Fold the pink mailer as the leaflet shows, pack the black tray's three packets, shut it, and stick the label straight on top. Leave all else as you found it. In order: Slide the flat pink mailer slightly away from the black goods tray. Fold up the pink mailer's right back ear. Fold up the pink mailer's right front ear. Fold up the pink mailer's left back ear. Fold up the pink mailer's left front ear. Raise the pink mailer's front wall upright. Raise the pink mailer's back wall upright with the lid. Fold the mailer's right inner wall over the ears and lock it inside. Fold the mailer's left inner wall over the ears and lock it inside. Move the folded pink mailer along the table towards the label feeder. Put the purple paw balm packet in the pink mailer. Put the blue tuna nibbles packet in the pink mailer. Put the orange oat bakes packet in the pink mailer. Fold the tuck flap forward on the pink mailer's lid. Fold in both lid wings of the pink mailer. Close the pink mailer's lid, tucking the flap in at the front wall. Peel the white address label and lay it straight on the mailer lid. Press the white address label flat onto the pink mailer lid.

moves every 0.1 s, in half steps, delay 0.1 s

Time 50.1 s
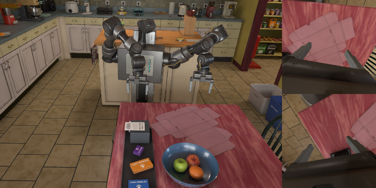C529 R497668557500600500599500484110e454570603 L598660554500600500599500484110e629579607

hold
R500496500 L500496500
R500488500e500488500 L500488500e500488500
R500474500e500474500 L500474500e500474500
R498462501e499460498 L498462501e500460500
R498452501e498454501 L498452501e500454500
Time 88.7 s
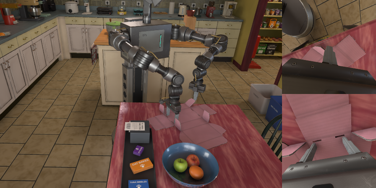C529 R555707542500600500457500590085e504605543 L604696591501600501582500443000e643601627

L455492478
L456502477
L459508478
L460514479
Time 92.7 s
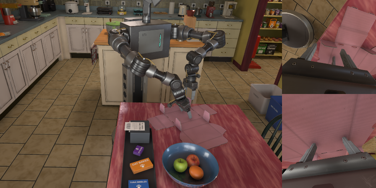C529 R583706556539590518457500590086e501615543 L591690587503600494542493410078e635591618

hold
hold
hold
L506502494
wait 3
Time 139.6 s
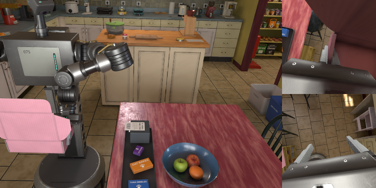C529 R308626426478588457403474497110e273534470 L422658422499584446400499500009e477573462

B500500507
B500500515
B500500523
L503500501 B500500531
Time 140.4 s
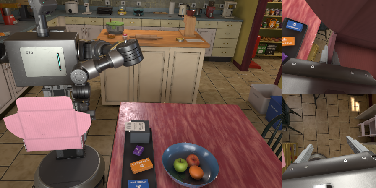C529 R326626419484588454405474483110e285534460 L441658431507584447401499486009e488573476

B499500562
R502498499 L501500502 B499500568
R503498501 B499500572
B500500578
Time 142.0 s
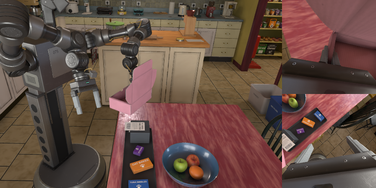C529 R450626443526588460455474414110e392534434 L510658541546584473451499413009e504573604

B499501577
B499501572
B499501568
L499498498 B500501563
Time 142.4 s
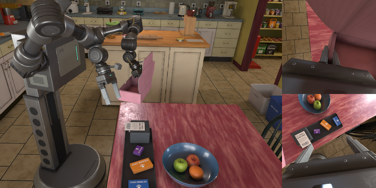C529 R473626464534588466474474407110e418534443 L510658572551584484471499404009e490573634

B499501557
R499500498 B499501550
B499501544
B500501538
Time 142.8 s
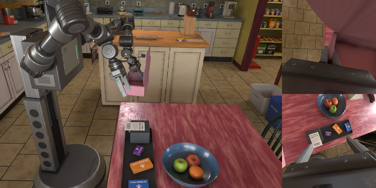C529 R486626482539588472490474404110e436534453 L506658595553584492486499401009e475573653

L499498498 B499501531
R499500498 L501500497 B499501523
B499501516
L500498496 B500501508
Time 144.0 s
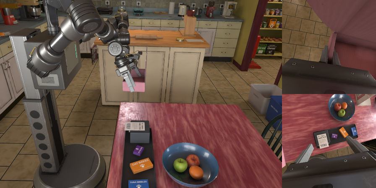C529 R492626493542588476498474403110e446534461 L502658607554584497495499400009e465573664

R509564464513514522500 L537502428500496500500
R513588451517518529500 L548514407500494500500
R515592447520520530500 L545534407500494500500
R513588451520520530500 L532564432499496498500
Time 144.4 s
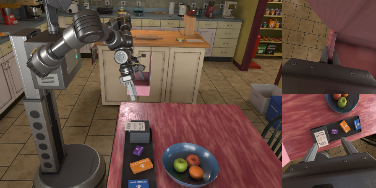C529 R494639486526595480492482402077e450542454 L509660594553585499498500400009e470573652

R512584456517520529500 L520586458499498498500e525564444
R510582462517520529500e522584462 L509602483e520576467
R511584459517520529500 L505608493e512578481
R512584453519520528500 L501612497
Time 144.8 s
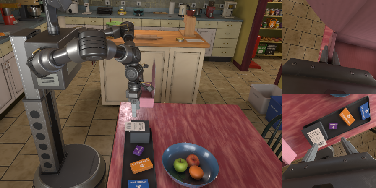C529 R496658477501600492480492402077e456562444 L513680586554584500500500400009e476589638

R514584452519520528500 L499610498
R513584455517520529500e526586497 L497600502
R514584460517520529500e531592510 L498584504
R511588463517520529500 L499558503
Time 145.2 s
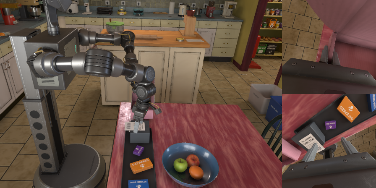C529 R499672469483598503469498405077e460573443 L513697586554584500500500400009e476601637

R510586469515518526500 L500536500500500500521
R506558483509510516500 L500514500
R503524494 L498504501
L498502501499500498500
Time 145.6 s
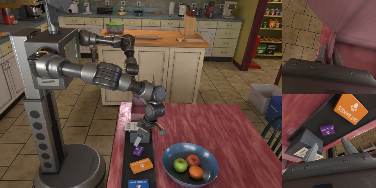C529 R501686463469594514460501408077e466590449 L513704586554584500500500400029e476607637

L498494501
L498458501
L501414502
L500392500499508503500e502414520
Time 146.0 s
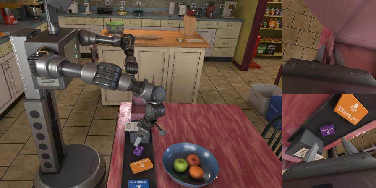C529 R501686464469594514460500408077e466590450 L513699586554584500500500400030e476606637

L498400501500516504540
L495432507499526503540
L492464514497534499540
L486490520495540499540
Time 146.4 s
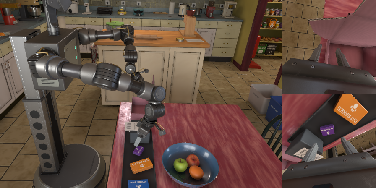C529 R501686463469594514460501408077e466590449 L512682587552585493488499401054e475591643

L485496522494540497540
L484498521493540495534
L483498519492540493500
L482498520493540492500
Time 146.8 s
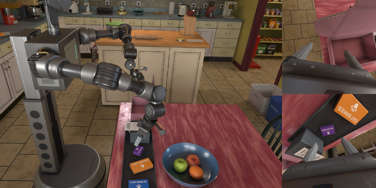C529 R501686464469594514460500408077e466590449 L510681591550583476462496408110e469592661

L483498522493540492500e458514578
L481498523493540495500
L483496522493540495500
L481498523494540494500
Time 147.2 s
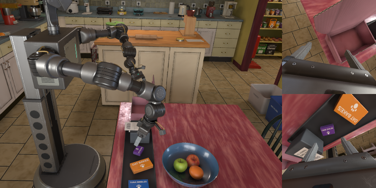C529 R501686464469594514460500408077e466590450 L506681595545579459438494422110e461595676

L482498520493540492500
L481498523492542493500
R500500500 L481498523492540493500
L479496524493540495500
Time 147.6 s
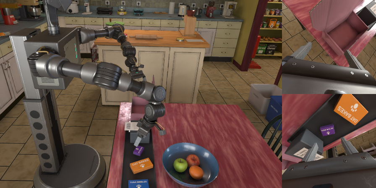C529 R501686463469594514460500408077e466590450 L503680599535575444419494442110e453598685

L478498522494540494500
L479498524494540494500
L479498524494540494500
L479496524493540495500e492488507
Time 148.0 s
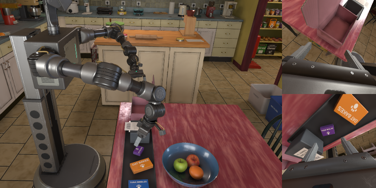C529 R501686463469594514460500408077e466590450 L498680603521572433406496466110e448598690

Re501502497 L479496524493540495500e498490504
L480498525494540494500e500492500
L479496524494536494500e501494502
L486500515495524496500
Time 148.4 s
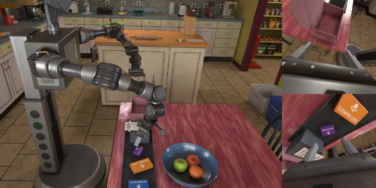C529 R501686464469594514460500408077e466590449 L494679608505568427400499492110e447596692

hold
L498502501
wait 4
R501502497 L503500498
hold
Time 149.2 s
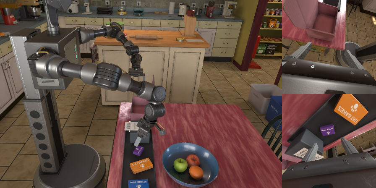C529 R501686463469594514460500408077e466591449 L493679610500567425400500500110e447596691

hold
L499500498
hold
hold
R498538501501500502497 L500500500
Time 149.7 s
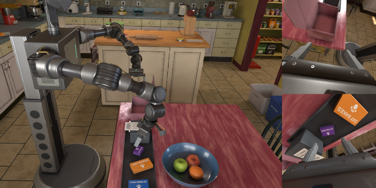C529 R501686463469594514460500408077e466591450 L493680609501567425400500499110e447596691

R498572501
R497582502
R501562502
R498548501499500498500
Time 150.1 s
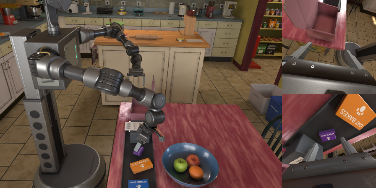C529 R500697463468594514461500408074e468599452 L493680609501567425400500499110e447596691

R497540499
R500524500
hold
hold
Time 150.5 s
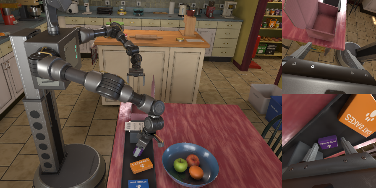C529 R500705463468594514461500408074e468605454 L493680609501567425400500499110e447596691

R500500500500500500497
hold
R500500500
R500500500500500500497
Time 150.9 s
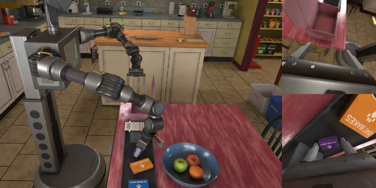C529 R500705464469594514461500408071e468605455 L493680609501567425400500499110e447596691

hold
R500498500500500500497
hold
R500500500500500500497
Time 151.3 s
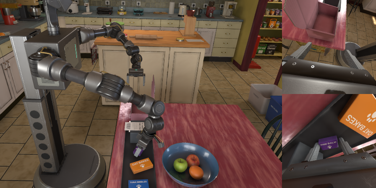C529 R500705464468594514461500408065e468605455 L493680609501567425400500499110e447596691

hold
R500500500500500500497
hold
R500498500500500500497
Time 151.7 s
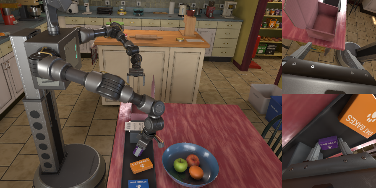C529 R500705464468594514461500408059e468605455 L493680609501567425400500499110e447596691

hold
R499500498500500500497
hold
hold
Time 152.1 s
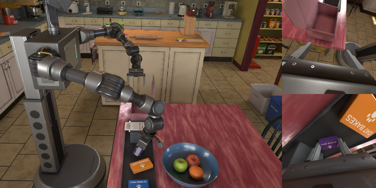C529 R501705464468594514461500408055e468605455 L493680609501567425400500499110e447596691

R500492500
R500454500
R501410502
R499380503499502498500
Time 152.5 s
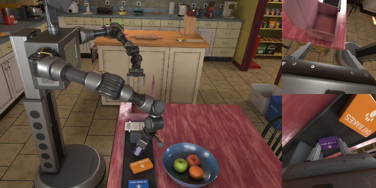C529 R500702463468594514460500408055e468603454 L493680609501567425400500499110e447596691

R496384509499508498500
R496416541497520499500
R495458582497532499500
R495486610497540499500
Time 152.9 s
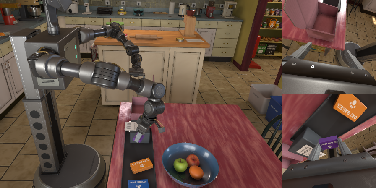C529 R500681466471594515455500411055e465588447 L493679609501567425400500500110e447596691

R495494619499542498500
R494496621499542498500
R494496621498542497500
R497496622498542497500
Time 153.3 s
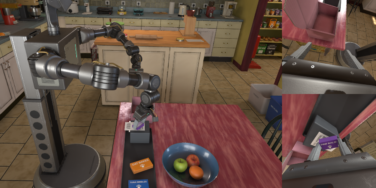C529 R499679488477595520433499426055e465590447 L493680609501567425400500499110e447596691

R500498623501540497500
R505500624502538499500
R507502623503534501500
R512502623503532501500
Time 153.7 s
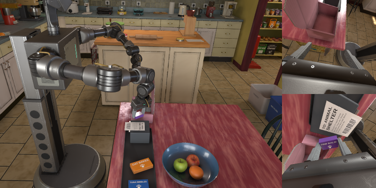C529 R499679512485596525415500447055e468594453 L493680609501567425400500499110e447596691

R513502622503530501500
R516502623503530501500e523516584
R516502623503530501500e522514589
R517500624504528500500e516510590
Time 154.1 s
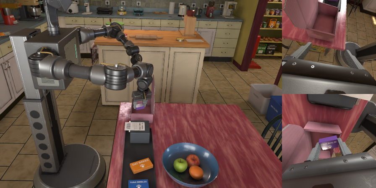C529 R501679536489595529406500466055e473599468 L493680609501567425400500499110e447596691

R516500623504528500500
R517502620503528498500
R516508618503530501500
R514532599503528501500
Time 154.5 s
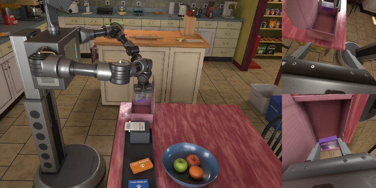C529 R504680560495594532401500484055e476601487 L493680609501567425400500499110e447596691

R508554574503522501500
R504548539502514499500
hold
hold
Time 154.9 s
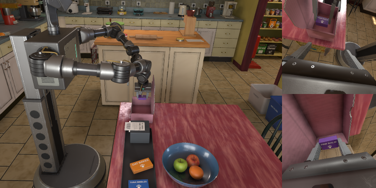C529 R505687576499594534400499499055e474608502 L493680610501567425400500499110e447596691

hold
hold
R503536498
R506570499
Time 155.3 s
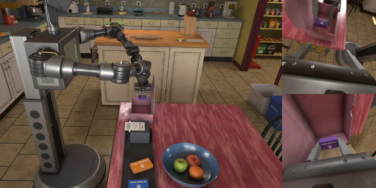C529 R506688576500594534400500500055e474608502 L493680609501567425400500499110e447596691

R503586498
R501572502
R499552498
R499532498499500498507
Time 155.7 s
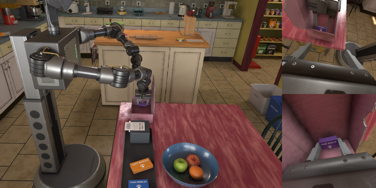C529 R506701576500594534400500500055e472616505 L493680609501567425400500499110e447596691

R500514500
hold
hold
R500492500
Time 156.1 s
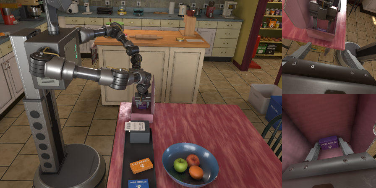C529 R506706576500594534400500500062e471619506 L493680609501567425400500499110e447596691

R500452500
R501408497500500500540e515440475
R499380491500500500540e518420464
R493388476500500500527
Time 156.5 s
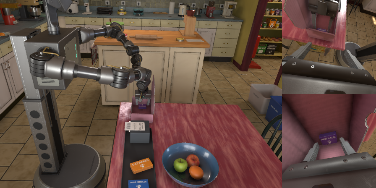C529 R507698576500594534400500500076e473614504 L493680609500567425400500499110e447596691

R486424441498500501500
R480466403
R475494378
R473498374498498501500
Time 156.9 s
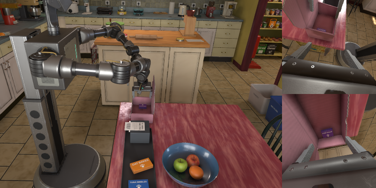C529 R504682566501594533400501500103e475604490 L493680610501566425400500499110e447596691

R473498374
R472498380e473494386
R473500379497500502500e466490390
R473500379e463492397
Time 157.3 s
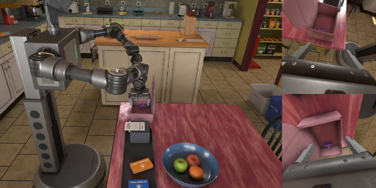C529 R500681542501595532400501500103e472605466 L493680609500567425400500499110e447596691

R474500376e456494396
R475498378498498501500e451494401
R475496378497498499500e447486406
R477498377496498500500
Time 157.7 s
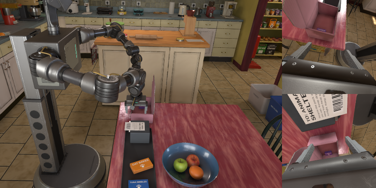C529 R495681518500595531400500499103e464603446 L493680609501567425400500499110e447596691

R484498377496500500500
R490500376494498501500
R498502374491498501500
R505500374488498500500
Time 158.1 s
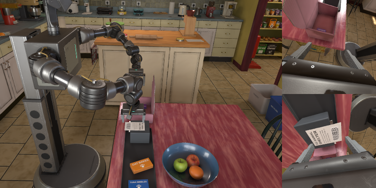C529 R492681494500596528400501498103e453601429 L493679609501567425400500499110e447596691

R510502374488498500500
R514502374488496500500e471480470
R513502375488496500500e475472477 Le500498500
R515500375487496498500e478468483
